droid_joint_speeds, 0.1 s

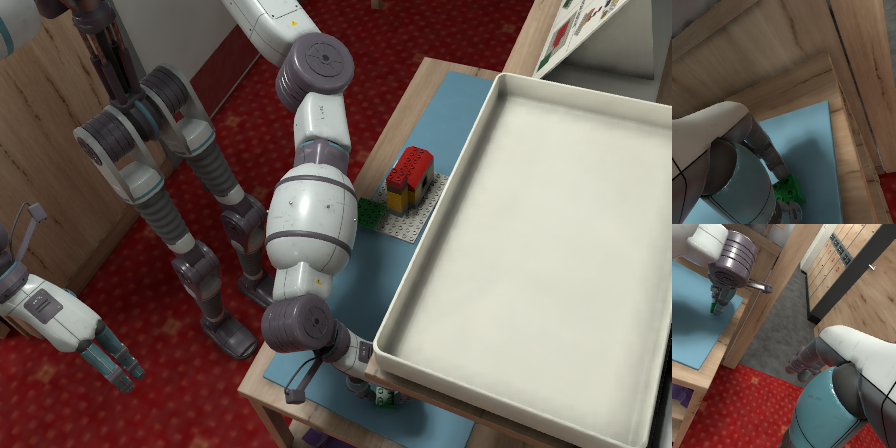R joints -32 66 30 136 49 -63 34, 428 -436 249, 1 1 -100, 100 1 1, 119, tips 21 -14 152, 30 130 154, 6 130 155. L joints 66 -6 -84 53 22 -83 100, 764 -180 37, 1 1 -100, -83 -56 -1, 15, tips 22 -33 153, 23 -83 155, 9 -55 93. Torso joints 568. Base. Camera 1047 -470 1096, -44 40 -80, 78 62 -12

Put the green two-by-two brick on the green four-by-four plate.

[0.00, 0.00, 0.00, 0.00, 0.00, 0.00, 0.00, 0.00, 0.000, 0.000, 0.000, 0.000, 0.000, 0.000, 0.000, 0.000, 0.000, 0.00, 0.00, 0.00, 0.00, 0.00, 0.00, 0.00, 1.00, 0.000, -0.074, -0.018, 0.008, 0.074, -0.018, 0.000, 0.000, -0.033, 0.000, 0.000, 0.000, 0.00]
